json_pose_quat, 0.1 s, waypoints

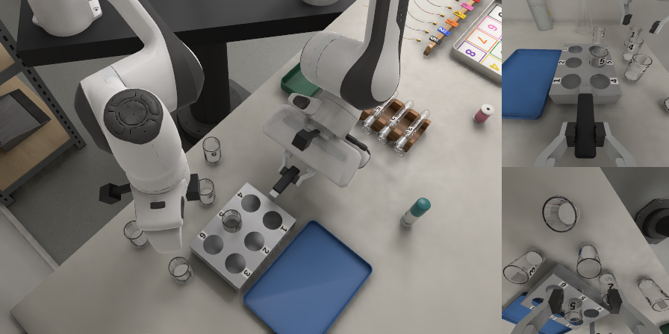R 735 -100 900, 1 1 -100, -100 8 -1, 50. L 694 127 860, 57 -67 -47, -76 -65 0, 20. Camera 1028 -18 1589, -44 9 -89, 17 99 1
{"right": {"position": [0.735, -0.100, 0.900], "rotation": [0.007, -0.679, 0.734, 0.002], "gripper": 0.050}, "left": {"position": [0.694, 0.127, 0.860], "rotation": [0.216, 0.778, -0.360, 0.467], "gripper": 0.020}}

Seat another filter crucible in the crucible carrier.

{"right": {"position": [0.730, -0.112, 0.891], "rotation": [0.002, -0.679, 0.734, 0.002]}, "left": {"position": [0.694, 0.126, 0.861], "rotation": [0.215, 0.777, -0.364, 0.466], "gripper": 0.000}}
